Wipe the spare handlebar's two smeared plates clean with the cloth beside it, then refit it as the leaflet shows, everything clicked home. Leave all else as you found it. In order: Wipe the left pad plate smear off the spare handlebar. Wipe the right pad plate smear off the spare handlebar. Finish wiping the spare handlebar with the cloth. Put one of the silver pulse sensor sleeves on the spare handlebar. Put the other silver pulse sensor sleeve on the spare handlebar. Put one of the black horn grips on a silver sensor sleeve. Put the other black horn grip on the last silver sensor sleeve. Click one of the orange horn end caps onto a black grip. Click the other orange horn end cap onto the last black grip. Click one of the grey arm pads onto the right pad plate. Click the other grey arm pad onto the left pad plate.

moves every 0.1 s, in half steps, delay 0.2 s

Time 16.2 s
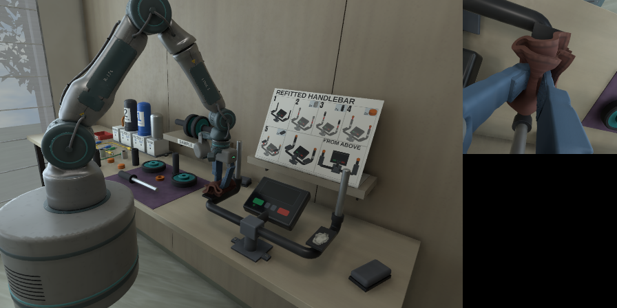C519 R489612479500600501422500563014e440472455

R465504457
R477504475
hold
R493504495
hold
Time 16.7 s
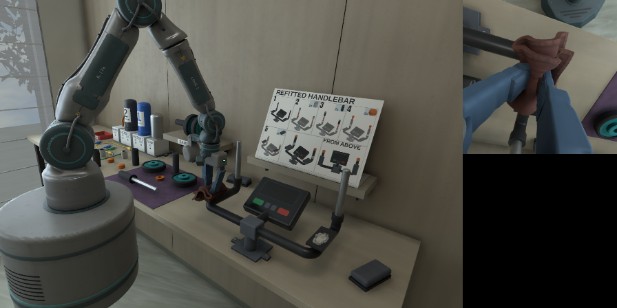C519 R484612473500600500422500563014e437469451

hold
R502470493
R511444486
R539442463
R566464441
R588484428
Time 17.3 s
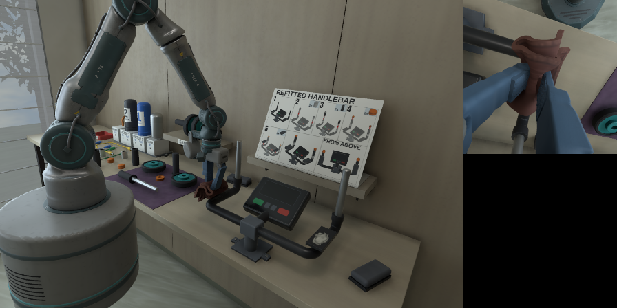C519 R485605471500600500422500563014e433466447

R594494426
R591498425
R590496427500500497500
R590498427
R591498428
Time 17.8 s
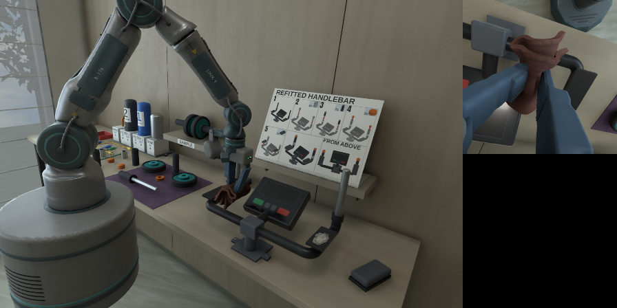C519 R510602452499600501422499563014e445472440

R589500425
R587498424
R586498422
R586498422
R585498421
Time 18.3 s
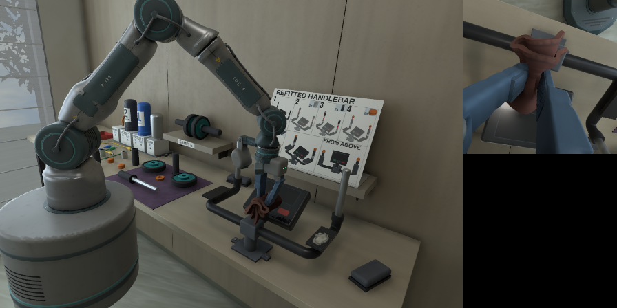C519 R533602433499600501422499563014e459481431

R585498421
R585498423
R578502428
R558516445
R538530464
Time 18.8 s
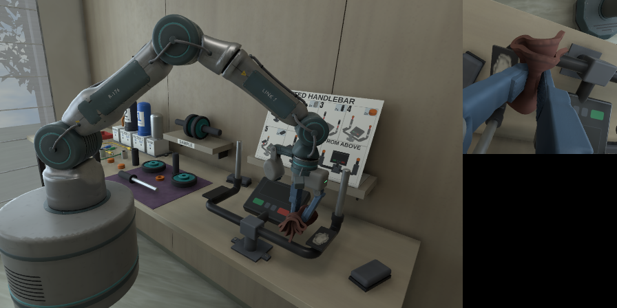C519 R555602414499600501422499563014e472496422

R516536482
R506534492
R500522497
hold
hold
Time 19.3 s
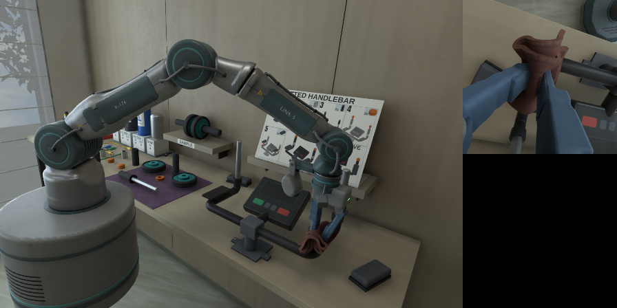C519 R561610409499600500422499563014e477504419

hold
R497502500
R497504500
R504504507
R514502520
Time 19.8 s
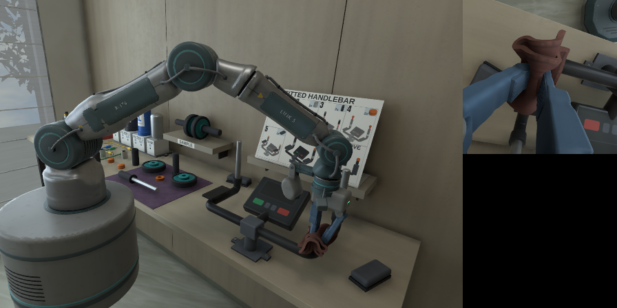C519 R561610409500600500422499563014e477504419

R526504535
R536506548
R538506549
R532504546
R515506524
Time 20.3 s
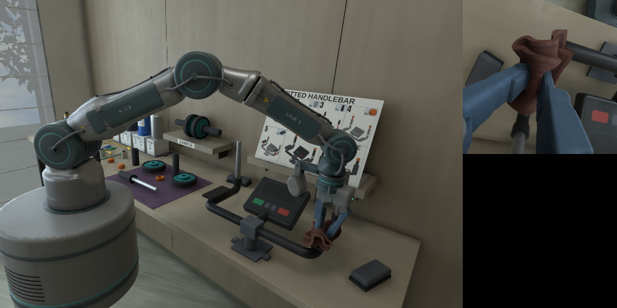C519 R568611417499600500422499563014e482511424

R492506496
R472504469
R457506447
R455504444
R458506452
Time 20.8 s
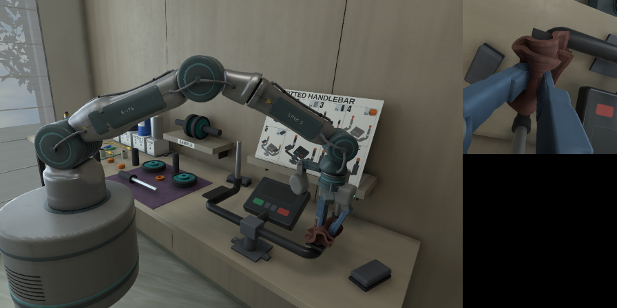C519 R567611416500600501422500563014e480509423

hold
R500504503
R521506529
R536506548
R537508552
